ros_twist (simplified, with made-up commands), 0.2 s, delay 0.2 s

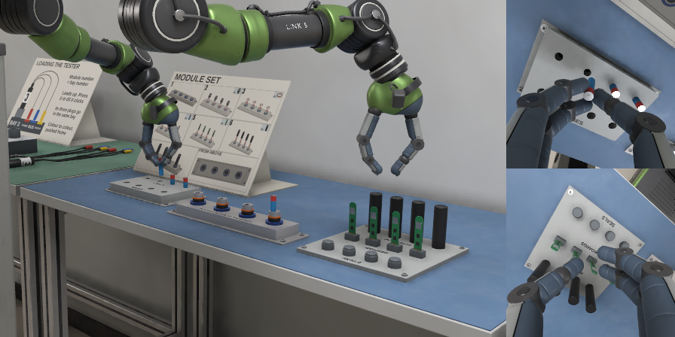R 473 -384 168, -9 1 -100, -65 75 7, 15, tips 0 -16 145, 12 16 147, -12 16 147. L 535 274 78, 0 0 -100, 43 -90 0, 0, tips 0 9 145, 12 -10 147, -12 -4 145. Base. Camera -533 -1002 388, 72 66 -20, 68 -73 2

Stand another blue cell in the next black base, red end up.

right_twist: {linear: {x: 0.000, y: 0.000, z: 0.000}, angular: {x: 0.00, y: 0.00, z: 0.00}}
right_gripper: {position: 0.015}
right_thumb: {thumb_x: 0.000, thumb_y: 0.000, thumb_z: 0.000}
right_index: {index_x: 0.000, index_y: 0.000, index_z: 0.000}
right_middle: {middle_x: 0.000, middle_y: 0.000, middle_z: 0.000}
left_twist: {linear: {x: -0.046, y: -0.219, z: 0.013}, angular: {x: -0.05, y: 0.19, z: -0.04}}
left_gripper: {position: 0.000}
left_thumb: {thumb_x: 0.000, thumb_y: 0.000, thumb_z: 0.000}
left_index: {index_x: 0.000, index_y: 0.000, index_z: 0.000}
left_middle: {middle_x: 0.000, middle_y: 0.000, middle_z: 0.000}
cmd_vel: {linear: {x: 0.000, y: 0.000}, angular: {z: 0.00}}
